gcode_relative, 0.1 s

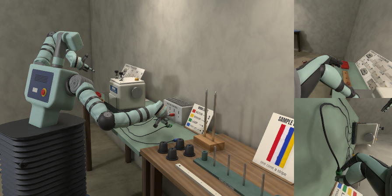R 446 -569 40, 64 -27 -72, 39 92 0, 4, tips 13 26 105, 13 49 106, 5 37 56. L 484 172 279, 85 -14 -51, -16 -99 1, 81, tips 13 10 103, 18 -89 104, 3 -89 105. Base. Camera -901 -1588 613, 73 64 -24, 66 -75 0

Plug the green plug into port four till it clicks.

T1 G91 G1 X15.0 Y12.4 Z6.0 A0.0 B0.2 C-0.1 S0.0
